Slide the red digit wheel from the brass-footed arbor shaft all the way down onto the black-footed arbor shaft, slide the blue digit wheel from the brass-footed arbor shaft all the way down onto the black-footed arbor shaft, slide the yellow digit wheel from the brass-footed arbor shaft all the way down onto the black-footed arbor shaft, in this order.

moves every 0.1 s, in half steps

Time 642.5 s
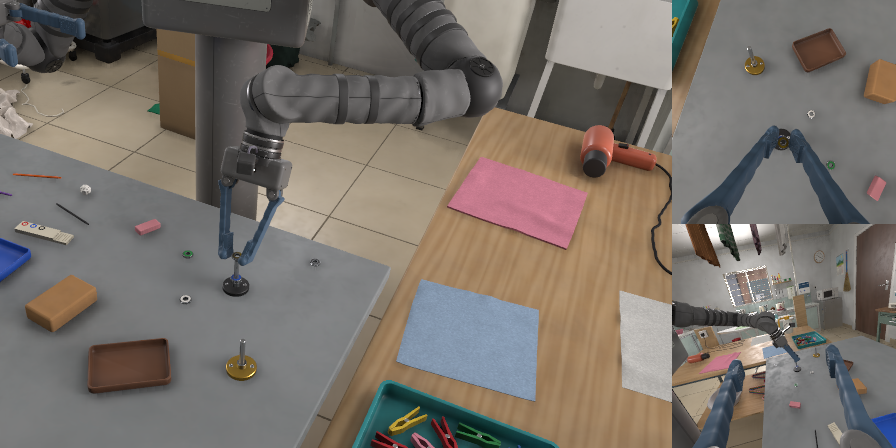C536 R401613510587507452452503412124e360659606 L482673457485591460406500535017e572611506

hold
hold
L500504500
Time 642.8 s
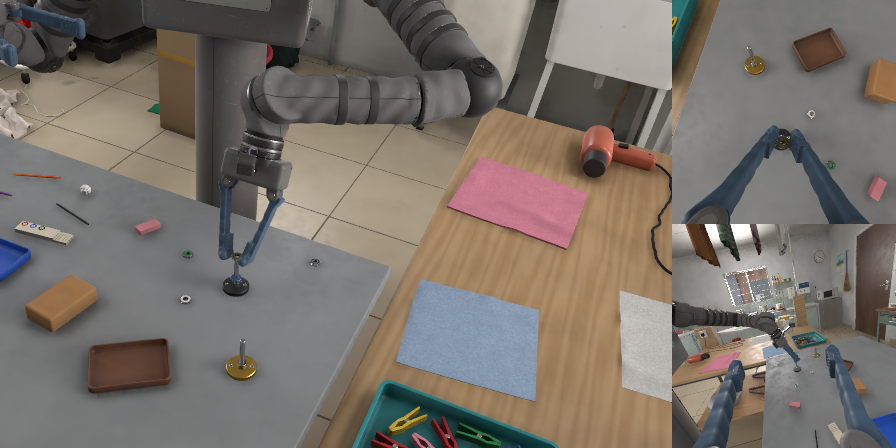C536 R401613510587507452452503412124e360659606 L482673457485591460406500535017e572611507

L497508501
L497510501
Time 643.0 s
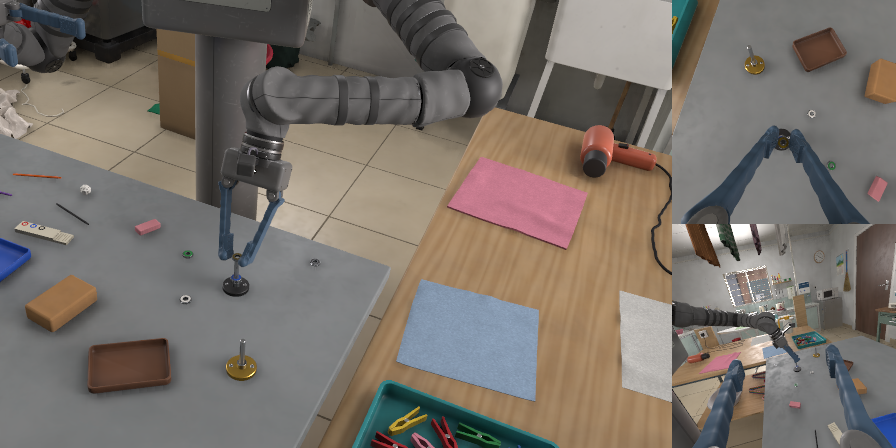C536 R401613510587507452452503412124e360659606 L482673457485591460406500535017e571611507

L499510502
L500510500
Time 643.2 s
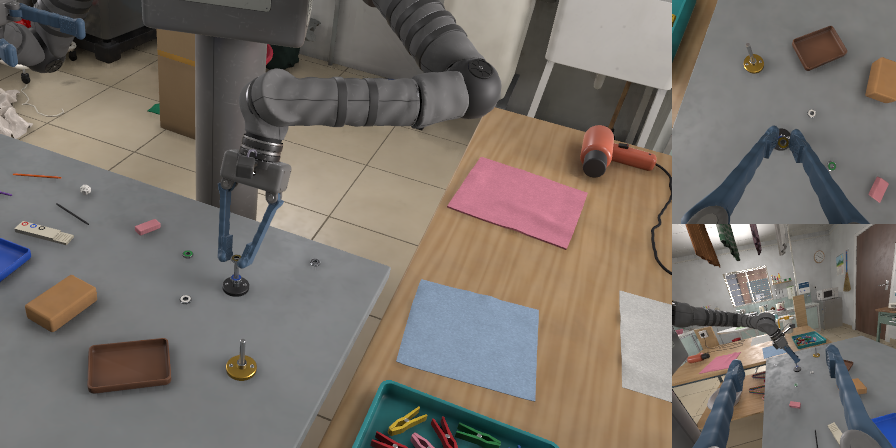C536 R401613510587507452452503412124e360659606 L481674458485591460406500535017e571612507

L500512500
L500518500
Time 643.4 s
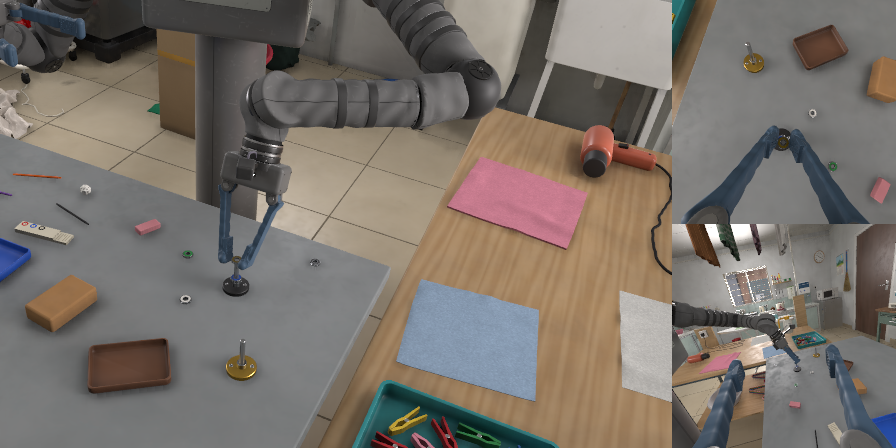C536 R401613510587507452452503412124e360659606 L481675458485591460406500535017e571612507

L500520500
L500526500
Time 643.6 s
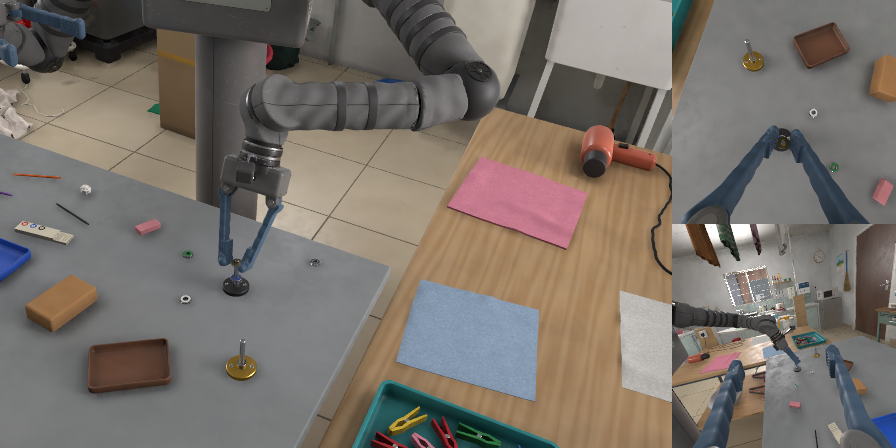C536 R401613510587507452452503412124e360659606 L481677458485591460406500535017e571613507

L500530500
L500530500
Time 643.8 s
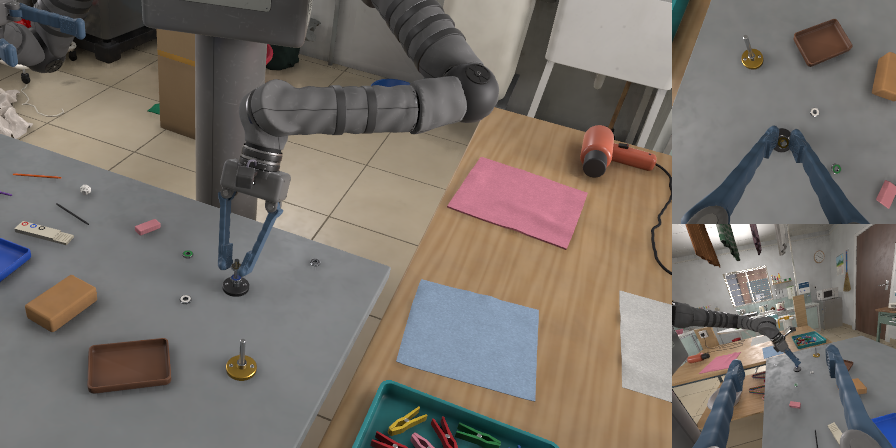C536 R401613510587507452452503412124e360659606 L481679458485591460406500535017e571614508

L500528500
L500522500
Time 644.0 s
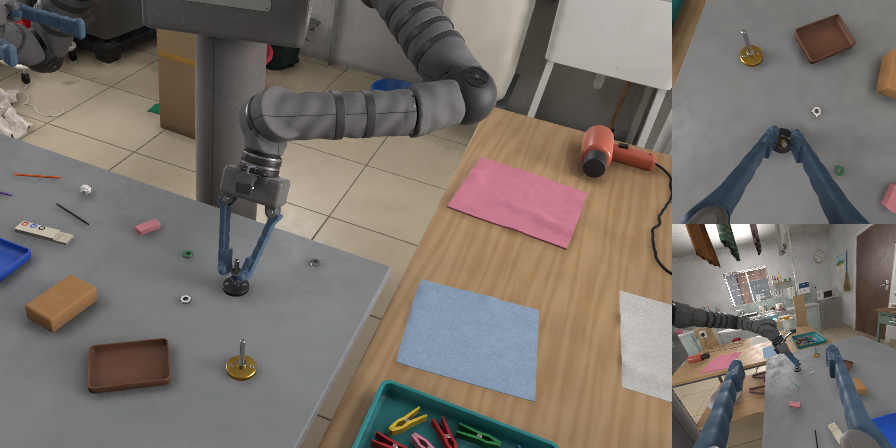C536 R401613510587507452452503412124e360659606 L481681458485591460406500535017e571616508

L500516500
L500510500
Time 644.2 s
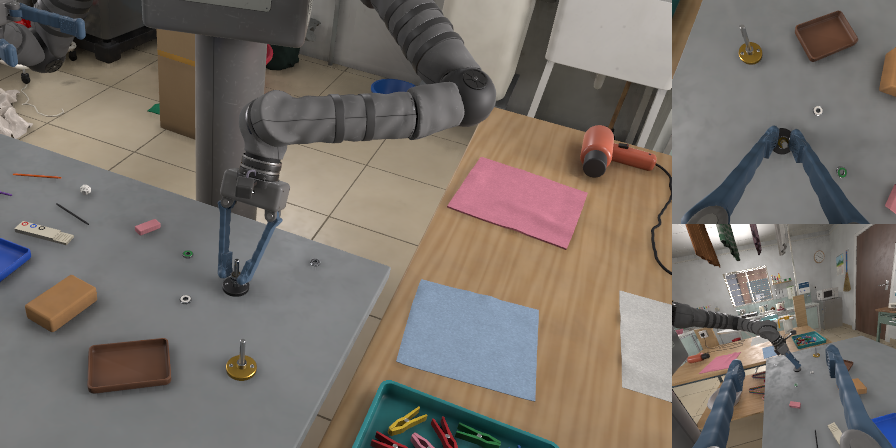C536 R401613510587507452452503412124e360659606 L481683458485591460406500535017e571616508

hold
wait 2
L500500500
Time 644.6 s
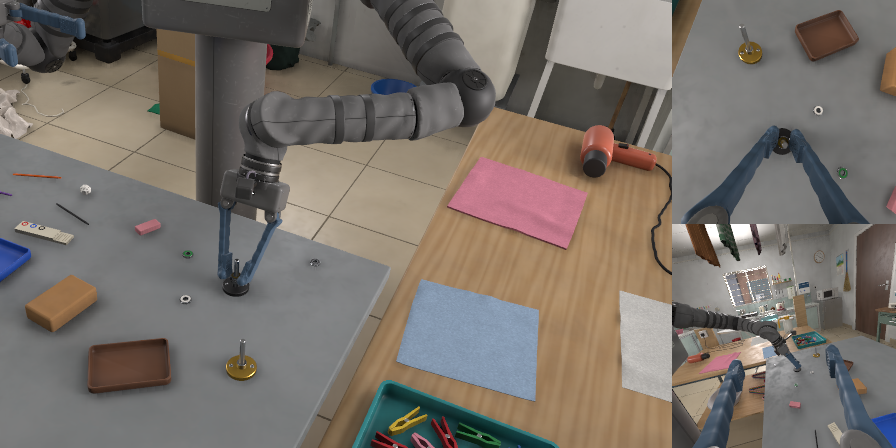C536 R401613510587507452452503412124e360659606 L481683458485591460406500535017e571617508

hold
hold
hold
L500500500500500500513
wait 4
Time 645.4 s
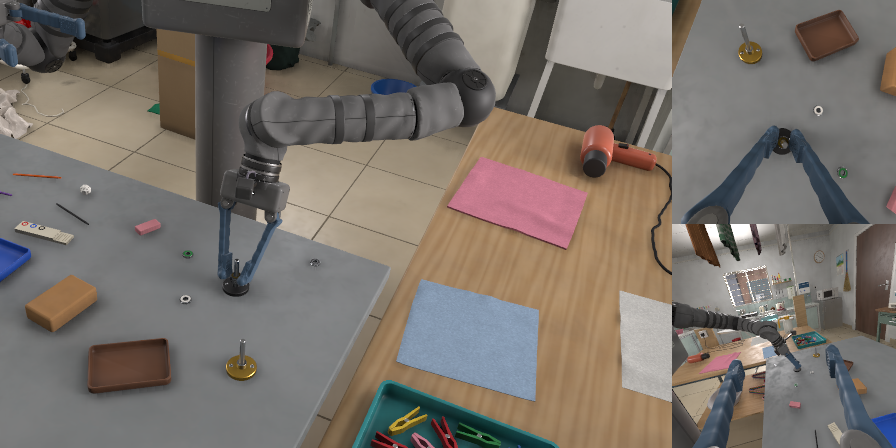C536 R401613510587507452452503412124e360659606 L481683458485591460406500535017e571617508

hold
hold
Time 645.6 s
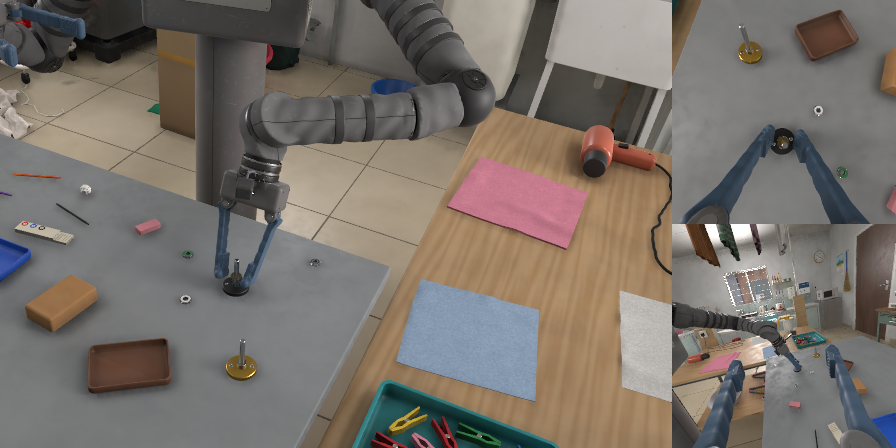C536 R401613510587507452452503412124e360659606 L481683458485591460406500535030e571617508

hold
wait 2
L500484500
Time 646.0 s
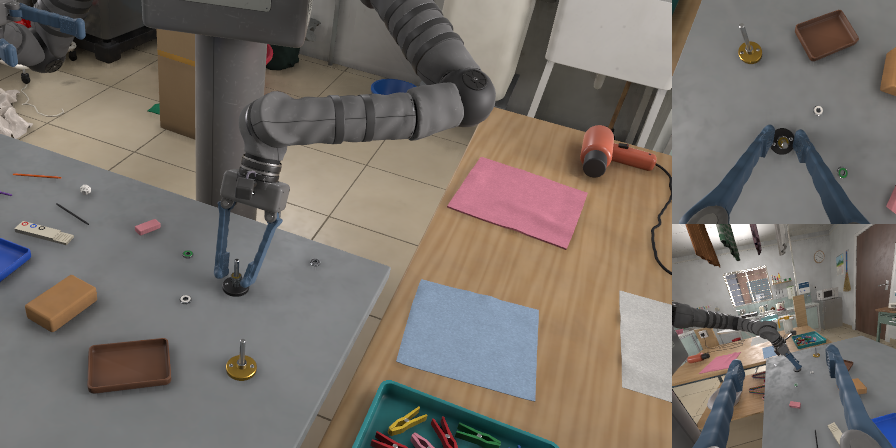C536 R401613510587507452452503412124e360659606 L481683458485591460406500535030e571617508

L500466500
L500438500
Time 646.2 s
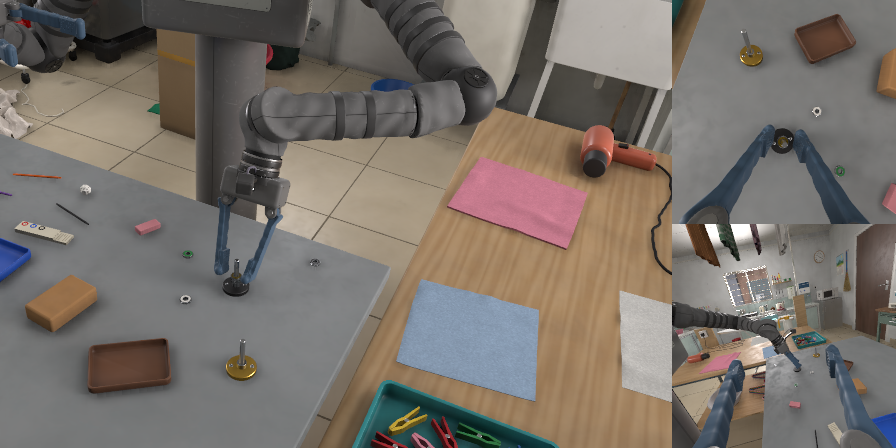C536 R401613510587507452452503412124e360659606 L482680458485591460406500535030e571616508

L501416503
L504396510
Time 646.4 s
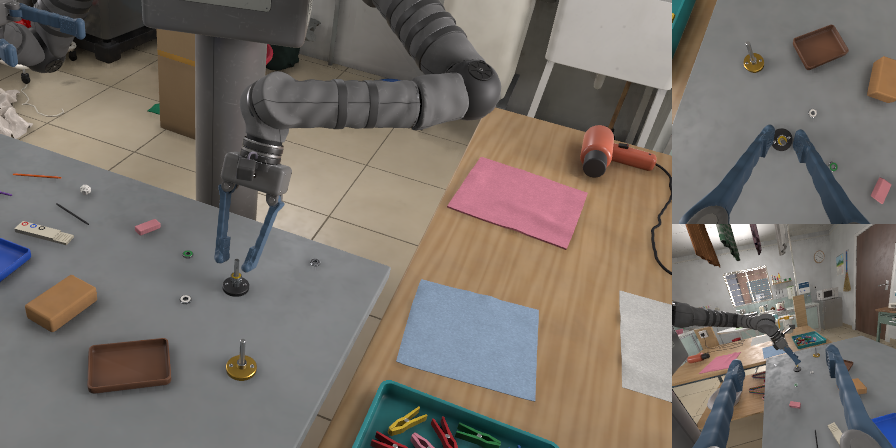C536 R401613510587507452452503412124e360659606 L482673458485590460406500535030e571612507

L508388523
L514394540
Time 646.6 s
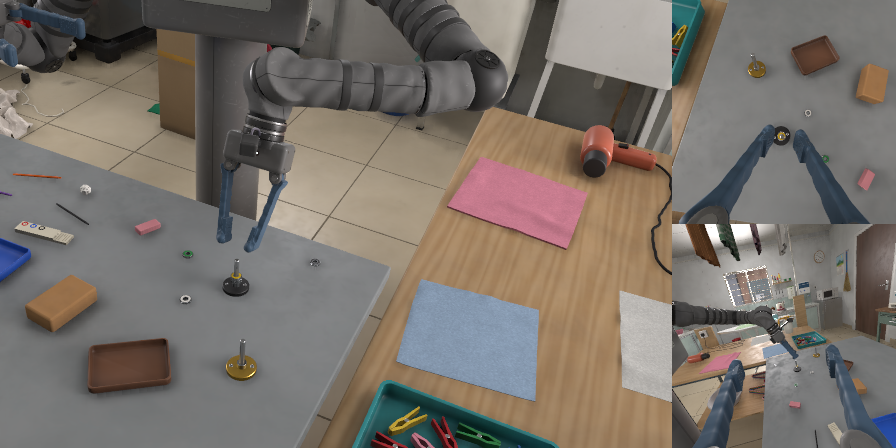C536 R401613510587507452452503412124e360659606 L482666459485590460406500535030e573608506

L519404550
L521428556
